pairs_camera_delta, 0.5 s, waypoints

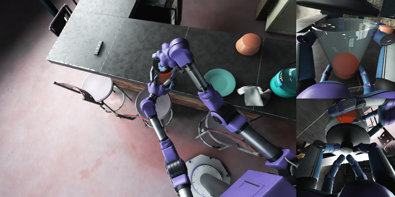R 87 -242 979, -20 -9 97, -97 -9 -21, 28, tips 0 -33 178, 31 10 176, 0 15 169, -15 0 169. L 116 -165 1112, 44 -81 38, 57 -7 -82, 162, tips 0 100 179, 98 -3 180, 2 -82 179, -82 0 179. Camera 1096, -15 -33 -93

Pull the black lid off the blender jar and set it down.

R: position x=-4 y=-9 z=-26 rotation rx=+0.1 ry=+0.0 rz=+0.0 grip=-15 thumb thumb_x=+0 thumb_y=+14 thumb_z=-6 index index_x=-17 index_y=-19 index_z=-8 middle middle_x=+0 middle_y=+0 middle_z=+0 ring ring_x=+0 ring_y=+0 ring_z=+0 | L: position x=+0 y=+0 z=-1 rotation rx=+0.3 ry=+0.0 rz=-0.1 grip=-15 thumb thumb_x=-1 thumb_y=-17 thumb_z=+3 index index_x=-18 index_y=+13 index_z=+3 middle middle_x=-11 middle_y=+26 middle_z=-1 ring ring_x=+25 ring_y=-12 ring_z=-2
